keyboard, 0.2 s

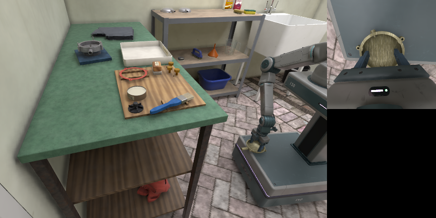R 656 920 826, 2 100 1, 26 1 -97, 72. Base. Camera 1195, 2 60 80, 100 -3 0

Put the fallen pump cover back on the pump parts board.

-
